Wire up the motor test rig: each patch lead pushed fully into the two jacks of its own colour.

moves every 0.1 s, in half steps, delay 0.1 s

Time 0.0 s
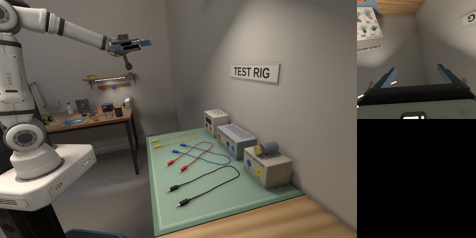C519 R461479415561507421579487560110e357450404

hold
R500504500
R500514500e500516500
R500530500e500532500
R500544500e500544500
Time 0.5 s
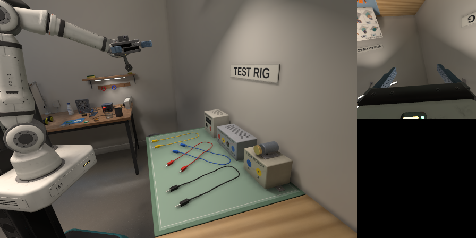C519 R461483415561507421579487560110e357453404

R500552500e503544501
R500552500e503544501
R500546500e501544502
R500544500e500544500
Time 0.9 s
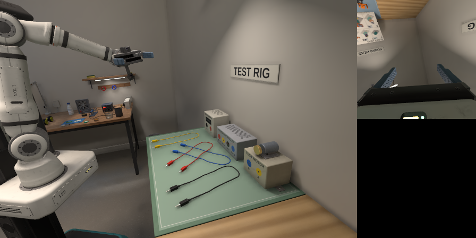C519 R461493415561507421579487560110e357462405

R500542500e500544500
R500544500e500544500
R500542500e500544500
R500544500e500544500
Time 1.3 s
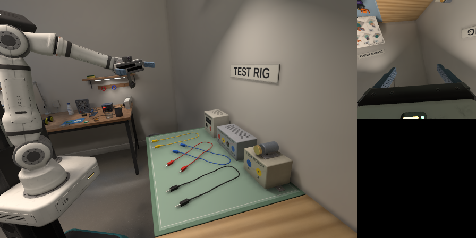C519 R461502415561507421579487560110e357472405

R500542500e500544500
R500534500e497544499
R500518500e496532497
hold
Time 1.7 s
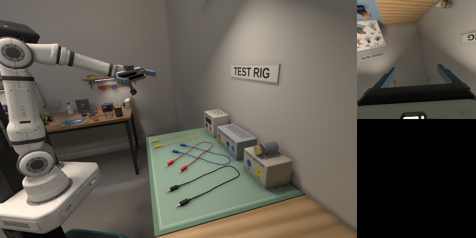C519 R461509415561507421579487560110e357480404

hold
hold
hold
hold
R503508501502502504500
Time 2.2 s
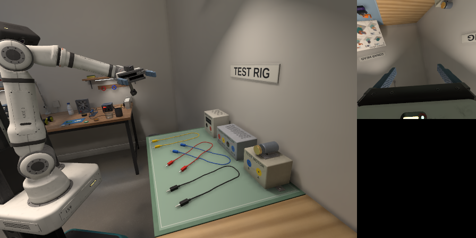C519 R461509415561507421579487560110e357480404

R505516502502506510500
R511530506507512519500
R517542508510518526489
R523558511515522537500
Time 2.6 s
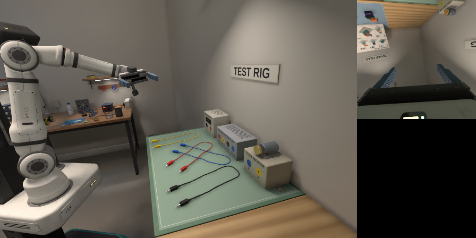C519 R463515416553518417585495553110e362481408

R527574516520526548472
R531586523527526558500
R534592530532524562460
R533594533538522562460
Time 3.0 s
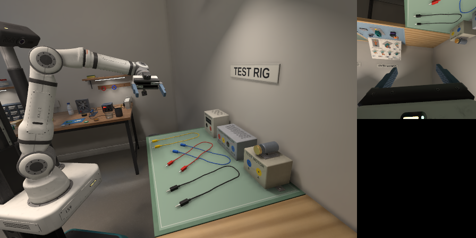C519 R469532421525548416590522539094e379488418

R533594537542518562460
R533592542548512559460
R535590546553508557460
R536590547556506553465
